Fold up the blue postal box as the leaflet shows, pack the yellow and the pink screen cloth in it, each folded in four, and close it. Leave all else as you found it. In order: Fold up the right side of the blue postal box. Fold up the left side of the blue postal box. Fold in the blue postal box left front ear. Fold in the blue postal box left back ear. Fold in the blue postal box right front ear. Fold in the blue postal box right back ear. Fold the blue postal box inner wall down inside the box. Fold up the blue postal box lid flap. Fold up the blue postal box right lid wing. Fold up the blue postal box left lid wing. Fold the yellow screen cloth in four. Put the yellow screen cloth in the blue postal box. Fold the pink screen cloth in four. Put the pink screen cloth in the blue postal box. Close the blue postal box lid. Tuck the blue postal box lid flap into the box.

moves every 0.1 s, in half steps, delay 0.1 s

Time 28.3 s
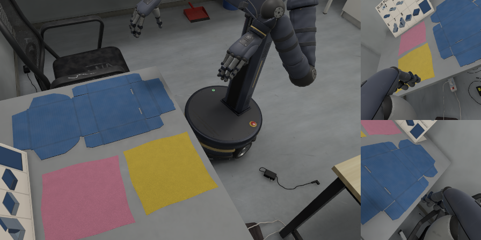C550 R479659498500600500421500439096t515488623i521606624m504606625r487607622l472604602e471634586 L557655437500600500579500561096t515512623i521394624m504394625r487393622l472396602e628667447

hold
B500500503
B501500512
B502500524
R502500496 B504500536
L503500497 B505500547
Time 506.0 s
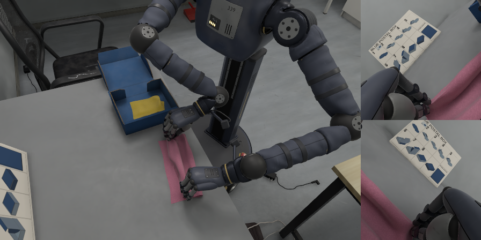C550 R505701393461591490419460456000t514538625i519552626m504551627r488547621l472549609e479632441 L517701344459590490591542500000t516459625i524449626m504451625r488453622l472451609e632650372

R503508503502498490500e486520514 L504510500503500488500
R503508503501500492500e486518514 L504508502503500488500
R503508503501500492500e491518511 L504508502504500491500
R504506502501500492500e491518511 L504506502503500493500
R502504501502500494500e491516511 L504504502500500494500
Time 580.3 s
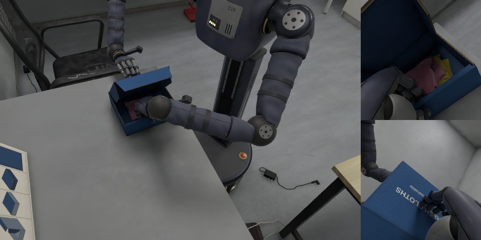C550 R469688451538548421520412457084t515497625i521596626m504596625r487596621l473594607e446632554 L486696412497600508541508409005t515464624i521445625m503444625r488445622l473444609e571662374

R501500498502500501500
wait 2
L500502500t500487496i499507498m500501500r500502499
L500500500t500496499i500502499r500501500
Lt500501500i500499500m500499500r500499500l500499500
Rm501500500 Lt500502500i500498500m500498500r500498500l500498500
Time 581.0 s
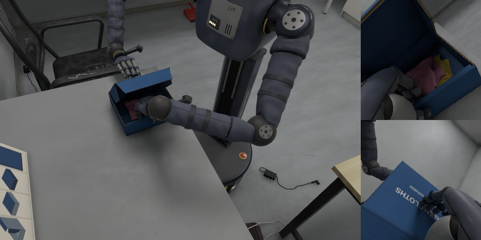C550 R469688451537548421520412456084t515497625i521596626m504597625r487596621l473594607e446632554 L486696412497600508541508409006t515465625i521444625m503444625r488445622l473444609e571662374

Lt500503500i500497500m500496500r500496500l500496500
Lt500503500i500496500m500495500r500495500l500495500
L500500500501496503500t500504499i500494500m500494500r500492500l500493500
L500500500505494504500t500503499r500494500l500494501
Rm499500500 L501498498511494505500t500502499
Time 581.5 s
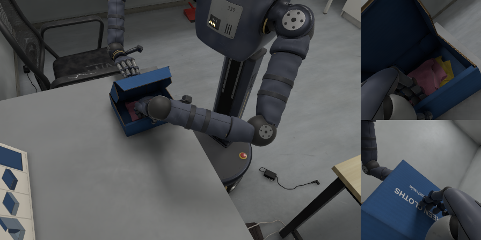C550 R469688451537548421520412456084t515497625i521596626m505597625r487596621l473594607e446632554 L486696412496600509543510410019t515471624i521438625m503437625r488437622l472436609e573663374

L502496496516496509500m501499500
L502494494521498511500
L502492494523500512500t500499500
Rm500499500 L502494494525500512500
Rm500498500 L502494494525500512500t500498500e521514506
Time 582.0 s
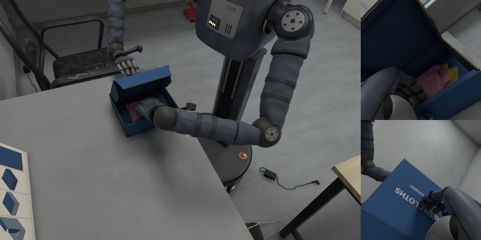C550 R469688451537548421520412456084t515497625i521596626m504598625r487596621l473594607e446632554 L486695412487596526543529415022t515473624i521436625m504436625r488435622l472434610e578667376

L504494495525500512500
L504494495525500512500t500497500
L502496494525500512500t500497500
L502496496523500512500t500497500
Rm500498501 L502496496521500511500
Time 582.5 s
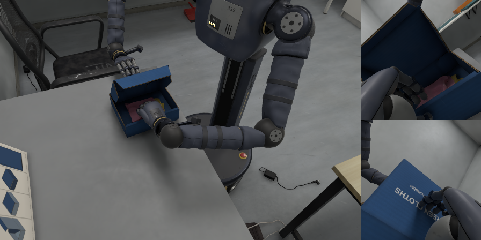C550 R469688451537548421521412456084t515497625i521596626m504597625r487596621l473594607e446632554 L487693411476584548538554425022t515473625i521436625m504436625r488435622l472434610e582672379

L504496495520500510500t500496499
L503496497514500508500t500495499
Rm500497500 L501500498509500506500
L498500499506500502500
hold
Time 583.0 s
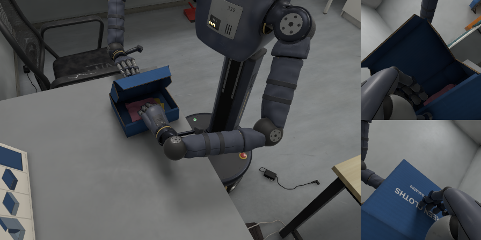C550 R469688451537548421520412456084t515497625i521596626m504596625r487596621l473594607e446632554 L487692410470575559534566433020t515471624i521436625m504436625r488435622l472434610e582674382

L499500502500500500500t501496500
hold
L502500501
Lt501497499
R501498498502500501500t500504500i500496500m500495500r500495500l499499501
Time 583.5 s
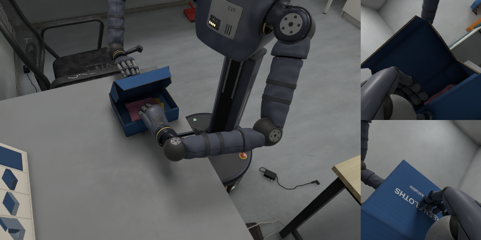C550 R469688451537548421520412456084t515497625i521596626m504596625r487596621l473594607e446632554 L487692410470574560534567434019t515470625i521436625m504436625r488435622l472434610e582674382

R502494494504500502500
R502492494506500502500t500504500
R502496496507500503500i500501500m500499500
R502498496507500503500t500507500i500497500m500498500 Lt500498499
R504500495509500506500t500513500i500493500m500496500 Lt500499499
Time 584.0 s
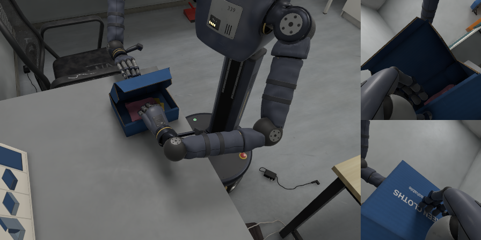C550 R469687450536553423522415452073t515504625i521592626m504591625r487592621l472593608e446630555 L487692410470574560534567434019t515470624i521436625m504436625r488435622l472434610e582674382

R504500495510500506500t501516500i500491500m500495500
R502500494511500505500t500495500i500501500m500501501
R503502493511500505500t500490500
R503502493511500505500t499488499i500505499 Lt501498500
R504500495511500505500t500496499i500501499m500503500
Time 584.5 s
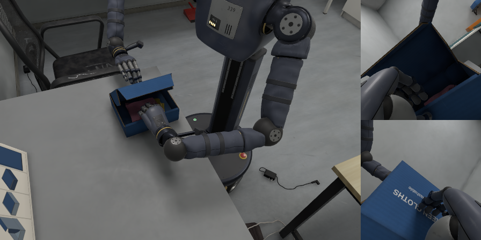C550 R470687449534562429526421444073t515502625i521591625m504589625r487592621l472593608e446627556 L487692410470575560534567434020t515471624i521436625m504436625r488435622l472434610e582674382

R503502497511500505500
R502502496509500506500t500502500m500503500
R502502496507500505500 L499500502t501497500
hold
R503500499502500501500
